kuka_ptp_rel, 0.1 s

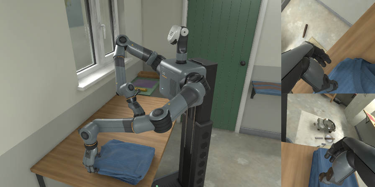R joints 119 55 -138 128 -28 19 100, 326 -31 224, 2 -13 -99, -27 95 -13, 40, tips 17 17 124, 26 73 125, 6 73 125, -15 72 121. L joints 66 35 -73 67 76 -77 84, 641 111 129, -46 -35 -82, -64 -51 58, 50, tips 17 -13 124, 26 -79 125, 6 -80 125, -15 -79 121. Torso joints 757. Base. Camera 709 962 895, -34 -85 -41, -92 39 -3

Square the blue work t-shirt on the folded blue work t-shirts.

R: PTP_REL {A1 -1.38, A2 1.15, A3 0.55, A4 -2.02, A5 0.30, A6 0.86, A7 -0.58}
R: GRIP(28.1)
R: SET_thumb({thumb_x 0.0, thumb_y 2.3, thumb_z 0.0})
R: SET_index({index_x -0.4, index_y -4.0, index_z 0.0})
R: SET_middle({middle_x 0.0, middle_y -3.7, middle_z 0.1})
R: SET_ring({ring_x 0.3, ring_y -3.7, ring_z 0.0})
L: PTP_REL {A1 -0.16, A2 -0.12, A3 -0.10, A4 -0.08, A5 -0.11, A6 0.20, A7 0.04}
L: GRIP(44.4)
L: SET_thumb({thumb_x 0.0, thumb_y 5.4, thumb_z 0.0})
L: SET_index({index_x 0.0, index_y -4.3, index_z 1.0})
L: SET_middle({middle_x 0.0, middle_y -2.4, middle_z 1.0})
